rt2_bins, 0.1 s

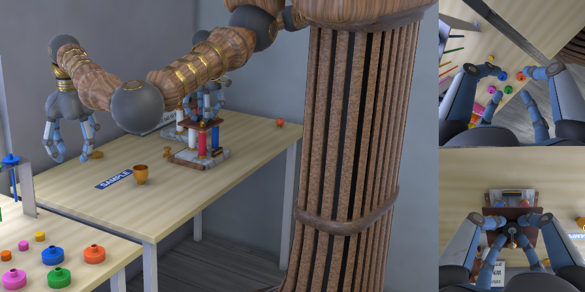R 555 -117 174, -1 0 -100, 62 78 -1, 43, tips 0 -31 179, 32 0 179, 0 32 178, -31 0 179. L 446 560 268, 0 0 -100, 0 -100 0, 69, tips 0 45 179, 44 0 179, 0 -44 179, -44 0 179. Base. Camera -777 1442 874, 58 -72 -37, -77 -63 2

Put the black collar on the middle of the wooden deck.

0 128 128 133 128 128 128 195 128 127 128 128 128 128 128 128 128 128 128 128 128 128 128 128 128 128 164 128 128 128 128 128 128 128 128 128 128 128 128 128 128 128
